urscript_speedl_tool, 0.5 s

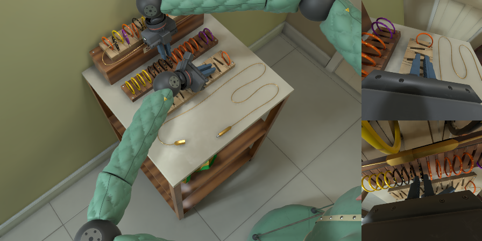R -74 943 688, 17 97 -20, 78 0 63, 11. L 81 979 649, 70 43 57, 63 0 -78, 10. Camera 1017, -2 91 42, 100 2 0

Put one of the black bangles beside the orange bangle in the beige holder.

speedl(in_tool([0.004, 0.000, 0.018, 0.00, 0.00, 0.00]), a=5) # right
rq_move(229) # right
speedl(in_tool([0.000, 0.000, 0.000, 0.00, 0.00, 0.00]), a=5) # left
rq_move(232) # left
